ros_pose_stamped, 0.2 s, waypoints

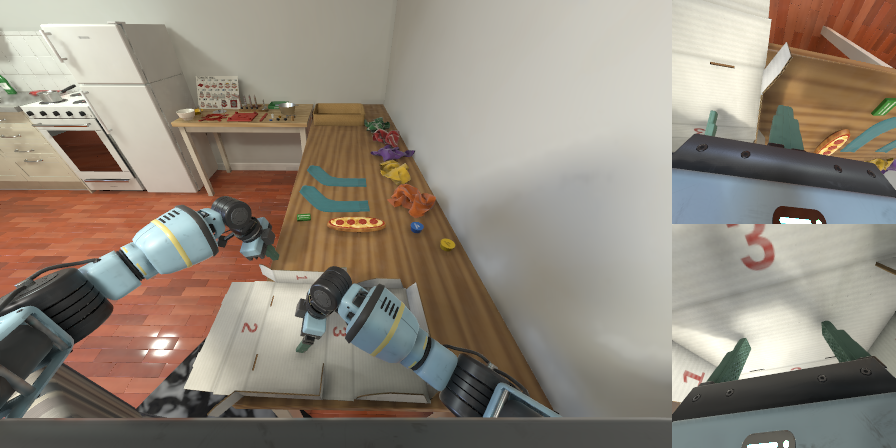R 391 86 23, 1 37 -93, -100 4 0, 100. L 575 190 103, 15 -30 -94, 99 -2 17, 0. Base. Head 0 41. Camera 115 0 638, 75 0 -66, 0 -100 0
right_pose: {position: {x: 0.3908, y: 0.0862, z: 0.0232}, orientation: {x: -0.679, y: 0.709, z: 0.130, w: 0.135}}
right_gripper: {position: 0.1000}
left_pose: {position: {x: 0.5749, y: 0.1904, z: 0.1029}, orientation: {x: 0.713, y: 0.681, z: -0.047, w: 0.163}}
left_gripper: {position: 0.0000}
base: {forward: 0.0000, left: 0.0000, turn_left: 0.000}
head: {pan: -0.001, tilt: 0.720}

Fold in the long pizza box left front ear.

right_pose: {position: {x: 0.3905, y: 0.0860, z: 0.0144}, orientation: {x: -0.679, y: 0.709, z: 0.129, w: 0.137}}
left_pose: {position: {x: 0.5988, y: 0.2191, z: 0.0935}, orientation: {x: 0.710, y: 0.680, z: -0.060, w: 0.175}}
left_gripper: {position: 0.0002}
head: {pan: -0.002, tilt: 0.722}
